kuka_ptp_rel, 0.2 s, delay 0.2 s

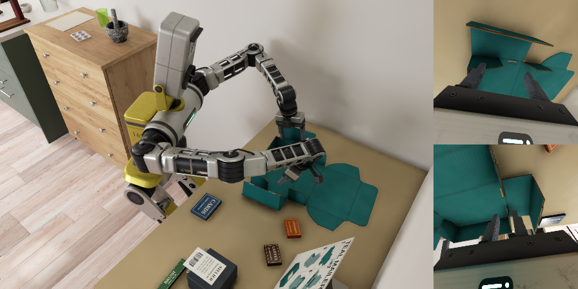R joints 99 4 -108 49 -52 97 -125, 484 -25 103, -40 8 -91, -20 -98 0, 28. L joints 107 54 -109 108 -91 73 -47, 474 227 95, 23 -5 -97, 95 -20 24, 82. Torso joints 306. Base. Camera 568 -917 1082, -27 69 -68, 94 33 -3

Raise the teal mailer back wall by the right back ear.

R: PTP_REL {A1 -0.74, A2 -0.49, A3 -1.39, A4 -2.28, A5 -2.75, A6 -2.98, A7 -2.01}
R: GRIP(32.0)
L: PTP_REL {A1 -0.01, A2 0.09, A3 -0.02, A4 0.12, A5 -0.07, A6 -0.05, A7 0.05}
L: GRIP(82.6)
